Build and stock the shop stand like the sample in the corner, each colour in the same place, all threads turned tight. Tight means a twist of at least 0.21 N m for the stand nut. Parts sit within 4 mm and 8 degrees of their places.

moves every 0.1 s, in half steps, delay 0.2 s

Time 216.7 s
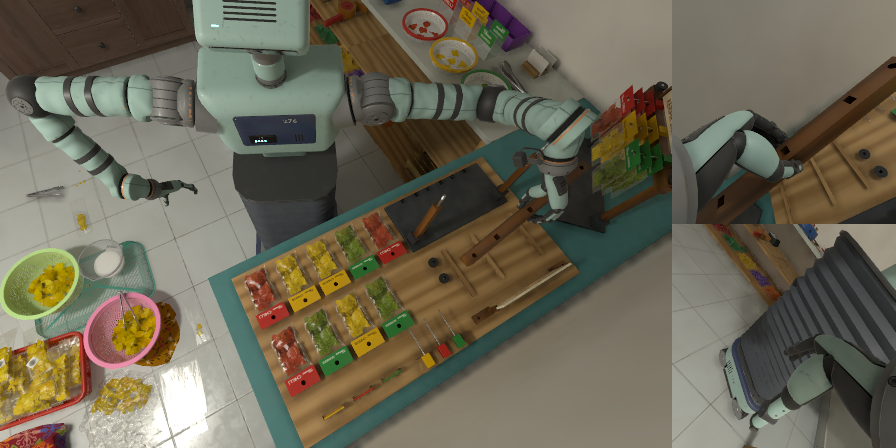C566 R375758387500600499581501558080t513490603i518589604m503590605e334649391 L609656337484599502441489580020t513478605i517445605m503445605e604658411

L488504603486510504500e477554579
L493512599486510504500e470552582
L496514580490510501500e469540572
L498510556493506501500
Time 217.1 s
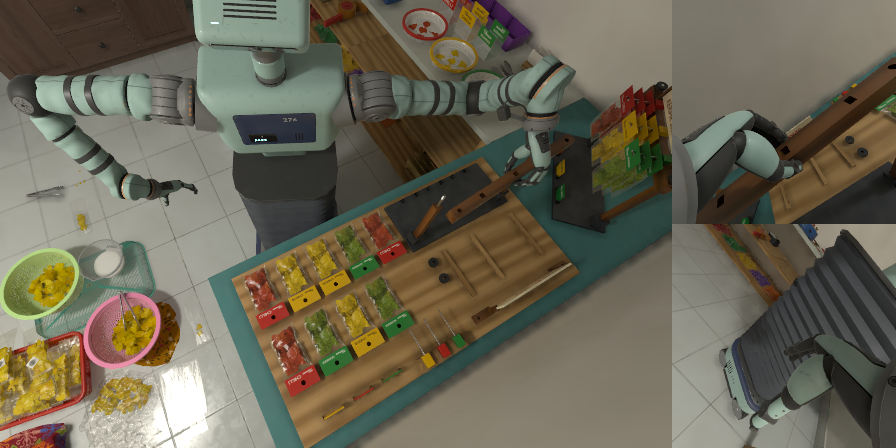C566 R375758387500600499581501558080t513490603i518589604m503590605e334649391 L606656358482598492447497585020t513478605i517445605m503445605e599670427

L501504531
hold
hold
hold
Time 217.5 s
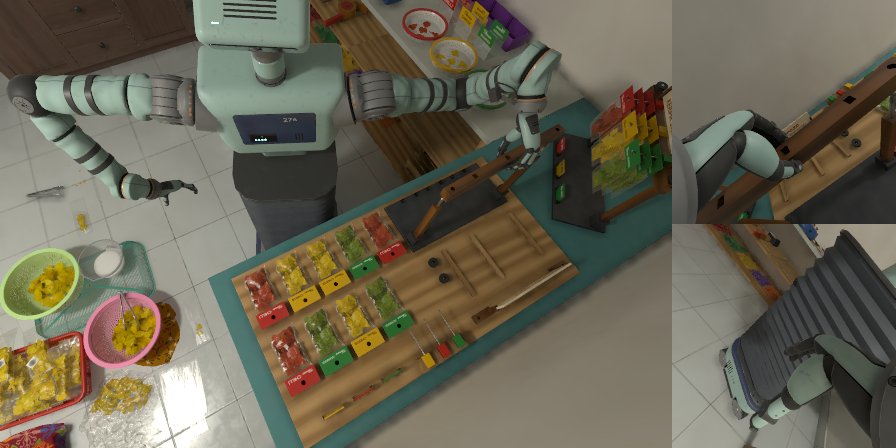C566 R375758387500600499581501558080t513490603i518589604m503590605e334649391 L606658366482598490450500586020t513478605i517445605m503445605e595674433

L501502503502506501500
L500508504503510504500
L501506503501506503500
hold
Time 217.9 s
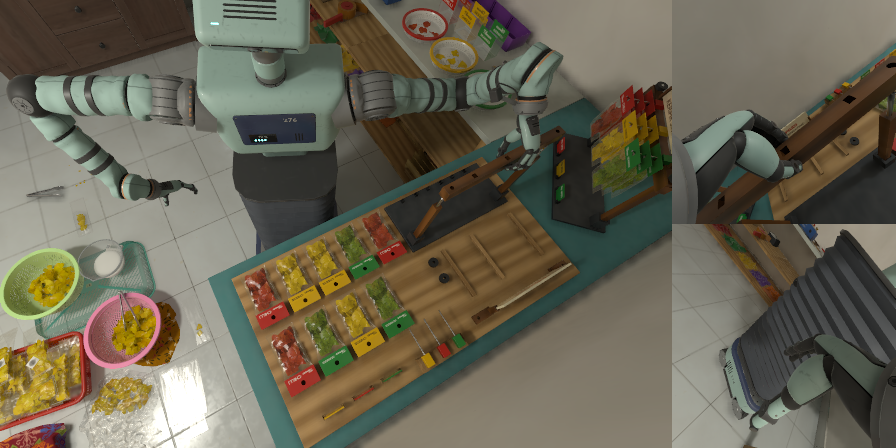C566 R375758387500600499581501558080t513490603i518589604m503590605e334649391 L606659366480598492453498588020t513478605i517445605m503445605e595674433

hold
hold
L499502502
L500508500498498499500
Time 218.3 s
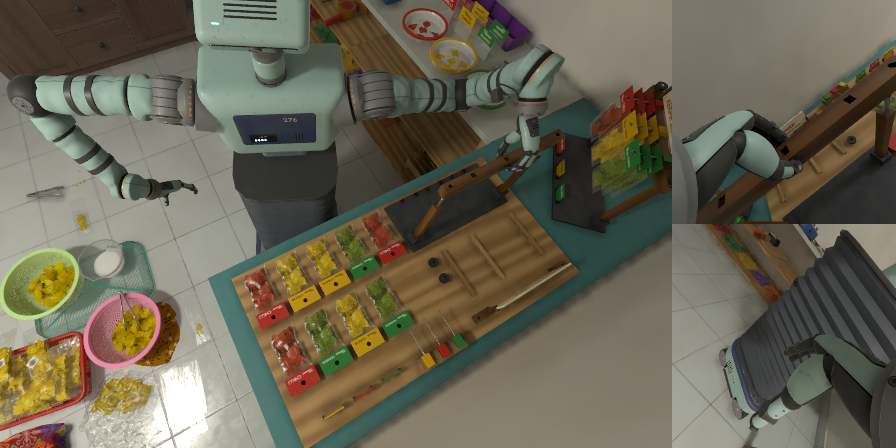C566 R375758387500600499581501558080t513490603i518589604m503590605e334649391 L606660366480598492454498589020t513478605i517445605m503445605e595675433

L500508500
L500508500t500490497i501505499
hold
L499498502
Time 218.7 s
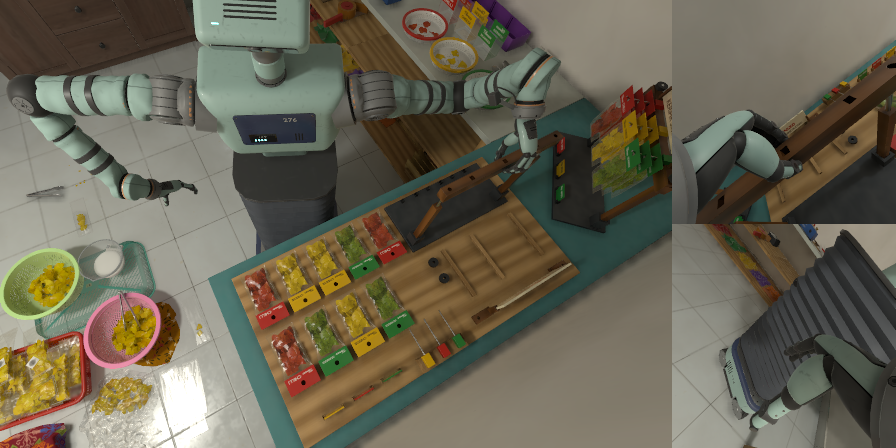C566 R375758387500600499581501558080t513490603i518589604m503590605e334649391 L606662366481598491453499588020t513478605i517445605m503445605e594678433

hold
hold
L499514502
L499532502
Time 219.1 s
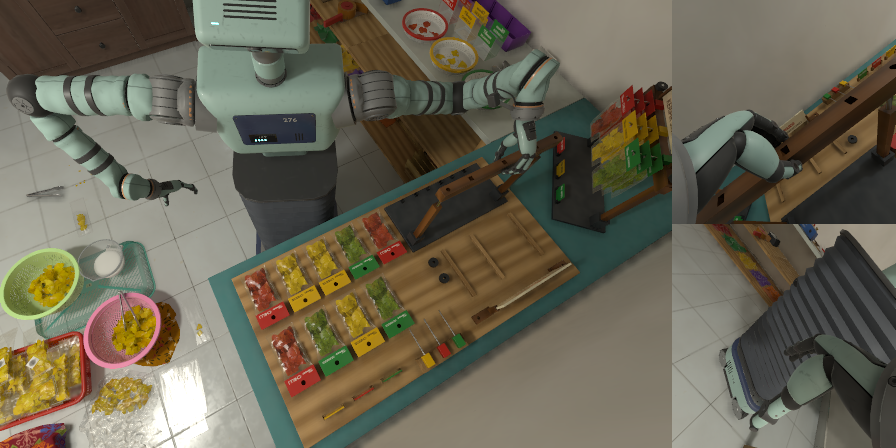C566 R375758387500600499581501558080t513490603i518589604m503590605e334649391 L606663366481598491453499588020t513477604i518445605m503445605e594678433

L499540502e483546493
L501540503e481548489
L499532502
L499522502
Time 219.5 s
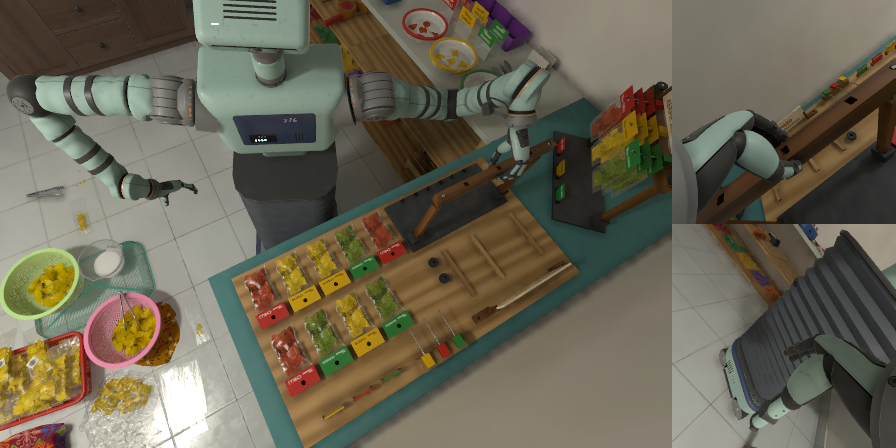C566 R375758387500600499581501558080t513490603i518589604m503590605e334649391 L606672366481598491453499588020t513477604i518445605m503445605e590687432

L499510502
hold
hold
hold
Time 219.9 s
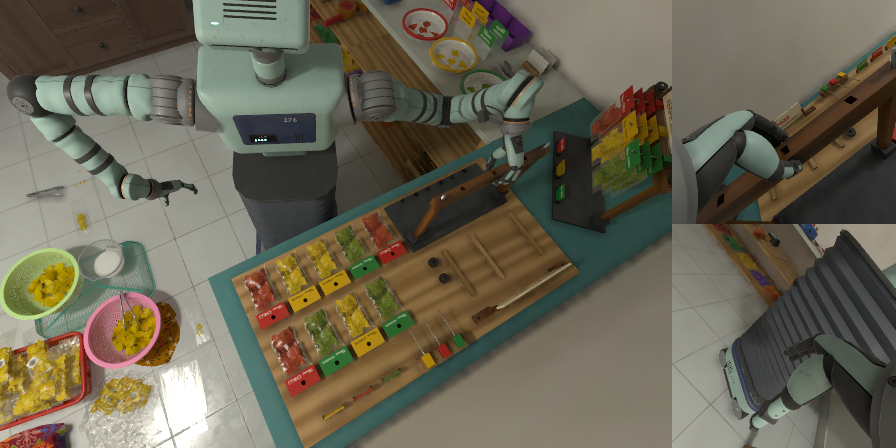C566 R375758387500600499581501558080t513490603i518589604m503590605e334649391 L606675366481598491453499588020t513477604i518445605m503445605e589690431

Lt500494498i499503499m500502499
Lt500499500i500501500m500501500
Lt500501500i500499500m500499500
Lt500501500i501498500m500498500
Lt500502500i500497500m500497500
L500494500t500502500i500497500m500497500
L500470500t500506500i500494500m500493500
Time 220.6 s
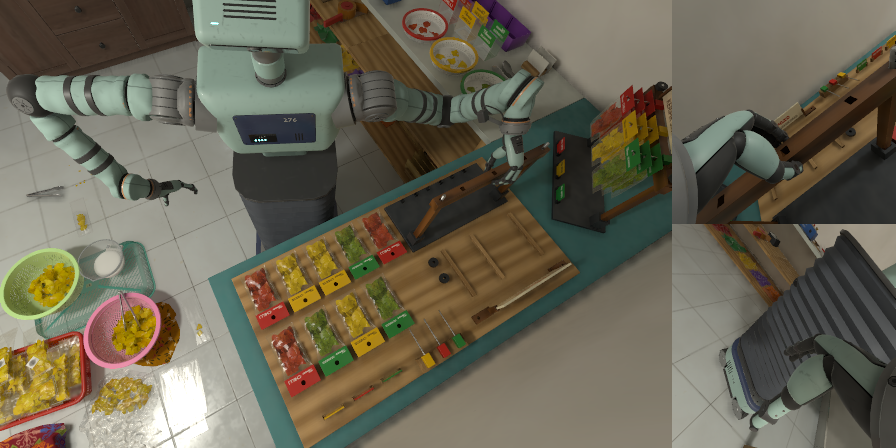C566 R375758387500600499581501558080t513490603i518589604m503590605e334649391 L606675366481598491453499588023t513479604i518443605m503443605e589690431

L502444497499500497500
L516434475496496491500i500496500e534450476
L534438448493492487500t500501500m500499500e538460444
L546448427494490483500e535470426
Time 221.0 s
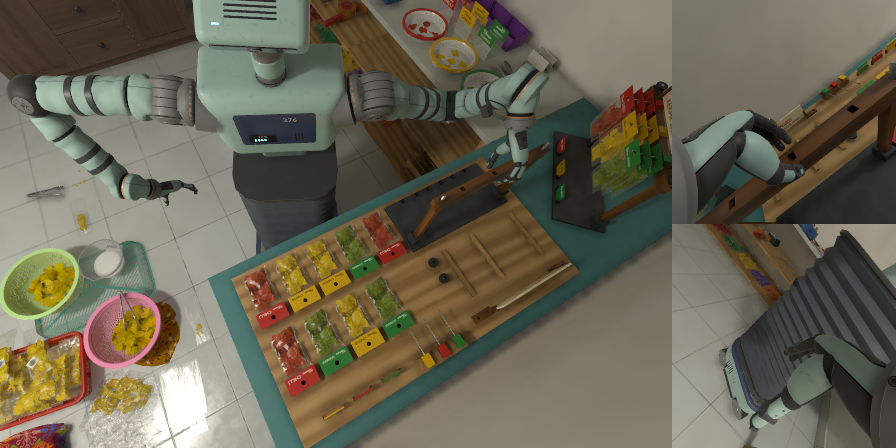C566 R375758387500600499581501558080t513490603i518589604m503590605e334649391 L607667365482598490453500588034t513484604i518438605m503437605e594681430

L550456415492488477500e528478417
L551456414491488475500e521482413
L548454415491488475500e517478413
L545450415492486477500e513470420
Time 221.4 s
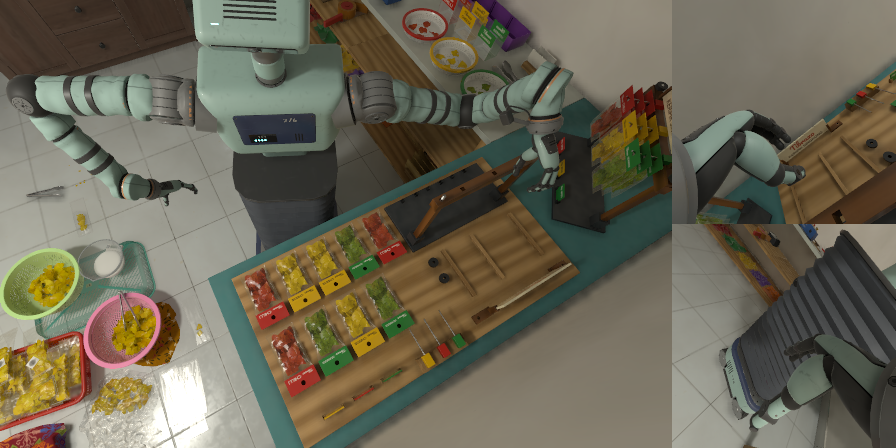C566 R375758387500600499581501558080t513490603i518589604m503590605e334649391 L618656348497599485447511584036t513485604i518437605m503437605e601675413

L544448417492484477500
L541444418491484475500
L540442417491482475500
L535442417490480476500e502444448
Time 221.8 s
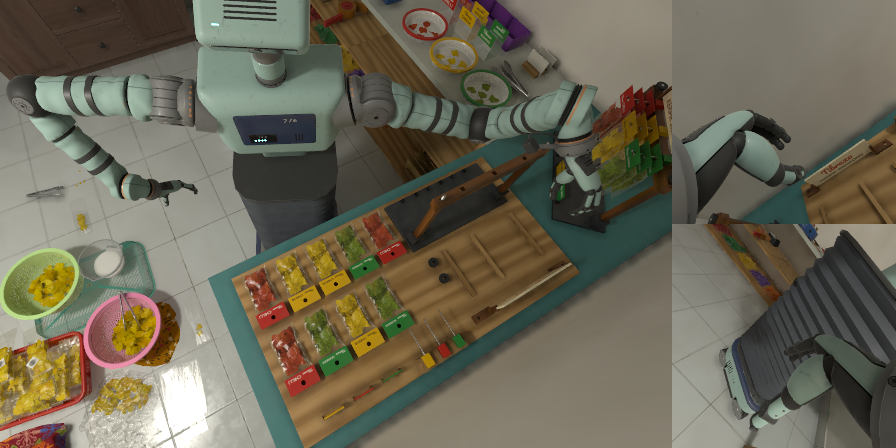C566 R375758387500600499581501558080t513490603i518589604m503590605e334649391 L629646329515597481441524577035t513485604i518437605m503437605e603666397

L534440416489480475500e498440451
L528438417487478474500e493440450
L521438418485474473500e486452435
L507440419485472478500e476466411
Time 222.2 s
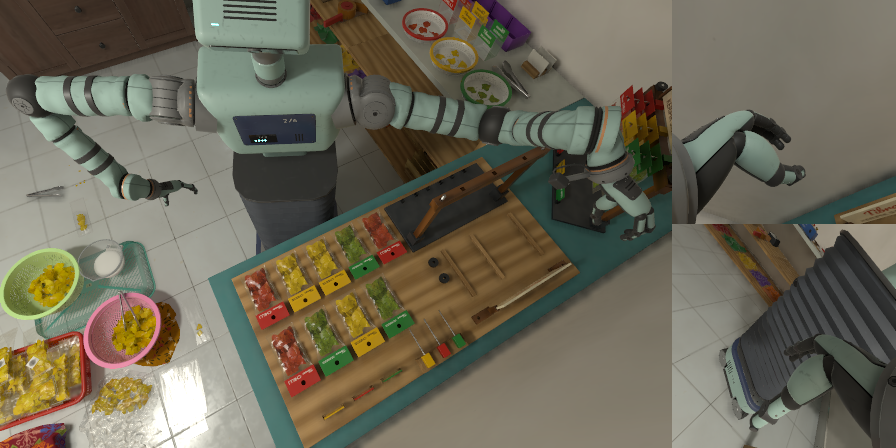C566 R375758387500600499581501558080t513490603i518589604m503590605e334649391 L637633310535592480435539566035t513485604i518437605m503437605e603651386

L488442420486470483500
L462448424488466489500
L442458428488464493500
L423472434489464499500
